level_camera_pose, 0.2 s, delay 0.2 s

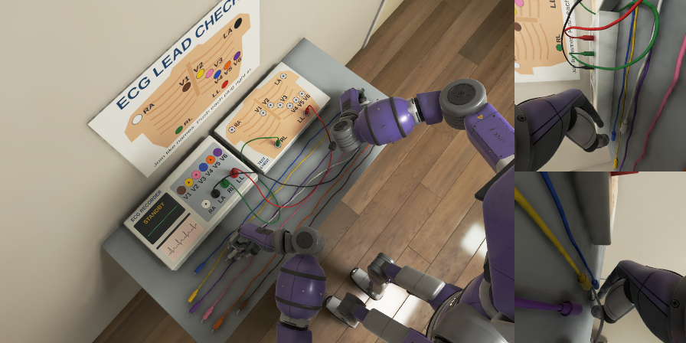R 332 1033 543, 74 57 36, -39 -8 92, 6, tips 15 32 124, 15 62 126, 6 43 74, -10 40 66. L -71 996 70, -64 57 -52, 67 8 -74, 6, tips 15 -32 124, 15 -62 126, 7 -44 74, -10 -40 66. Base. Camera 1054, -1 96 29, 100 1 0
R583758386574557536461492592006t500500500i500500500m500500500r500500500 L482749267436557448567508426006t500500500i500500500m500500500r500500500 B500500500

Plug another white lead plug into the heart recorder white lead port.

R583761386574557536461492592006i499500500 Lm500500499
